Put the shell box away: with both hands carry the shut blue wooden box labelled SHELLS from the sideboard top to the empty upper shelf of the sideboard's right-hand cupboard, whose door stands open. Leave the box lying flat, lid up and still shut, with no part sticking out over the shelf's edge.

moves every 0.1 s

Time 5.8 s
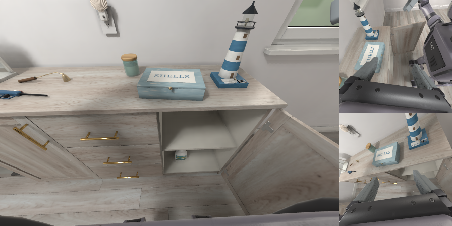C542 R564503301462565566591537516094e633519250 L458488311577564507493519402094e386506270

R500500500500500500460 L500500500500500500460
R499502502500500500460 L500502502505503501460
R498504506500500500460 L500506505512508502460
R497508511500499500460 L500511509522515504500
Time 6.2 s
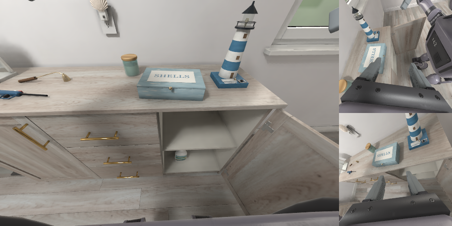C542 R564504302462565566591537516054e633520250 L458490313576565508484531406061e386507270

R495511514500499500460 L500515514531522506460
R495512517500499499460 L501517516536526507460
R494512518500499499460 L501518517538527508460
R494513519500499500484 L500519517540529510500e499512504
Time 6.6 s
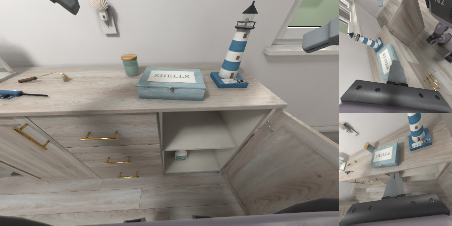C542 R561510310462565566591536517000e633521252 L458498320573566516449569448000e386513273

R495514518 L500519517540529512500
R495513518500499500500 L500518517539529513500
R494513519 L500518517538529513500
R494513519500499500500 L500519517538530514500
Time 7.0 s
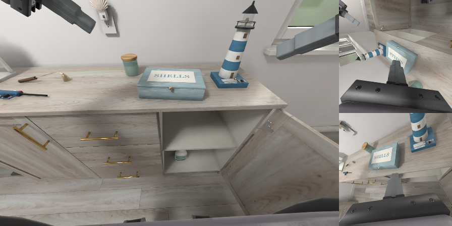C542 R559516318461565565591536518000e632522255 L458506327569568525428567518000e386518276

R494514518 L500519517537530516500
R494513519501499500500 L501519517537530517500e501508503
R494513519 L501519517536530517500
R494513519500499499500 L499519517535530518500
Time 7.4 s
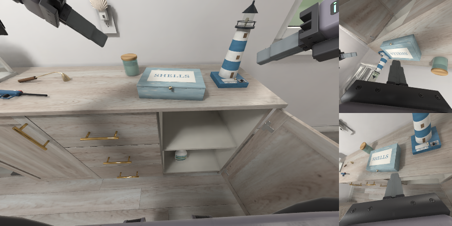C542 R556522326460565565591536520000e631524258 L458514335564569532438522576000e386523277

R495513519 L500518517535530519500
R495513518500499500500 L500518517535530521500
R494513518e496500508 L500518517534530522500
R494514519500499500500 L500518516533530522500
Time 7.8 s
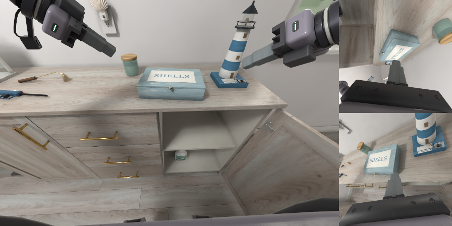C542 R554528335460566564591535521000e629525262 L458522342559570541480464591000e387528279

R494513519 L500519516532531523500
R495514519500499500500 L500519517532531525500
R494513519 L500518518531530526500
R494513518500499499500 L500518517530530526500
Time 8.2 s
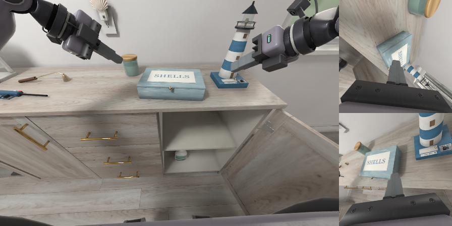C542 R551534343459566563591535522000e627526267 L458530350553570548538430561000e388532280

R495513518 L500518517529530526500e500506500
R494513519501499500500 L500519517529530528500e499505500
R494513519 L499518517529530529500e501503501
R495513517500499500500 L500517515526528528500
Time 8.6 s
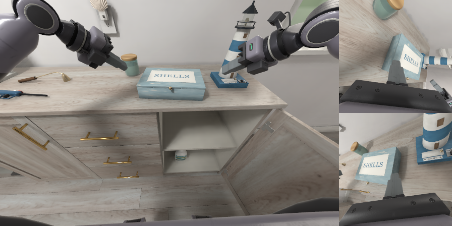C542 R549540351458566563591534524000e624528272 L458538357547569555581442504000e389534281

R495511516 L500515514522525525500
R496508513 L500512511517520521500
R497507509 L500509508512514515500
R499504504 L500504504507508508500
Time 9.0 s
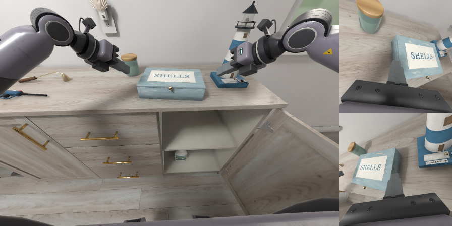C542 R547544356458566562591534524000e622529275 L458543362543569559590469470000e390535282

L500502501503503503500
hold
R500499500 L500500500500500500500
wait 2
R500500500
R499502501500499500500 L500501500
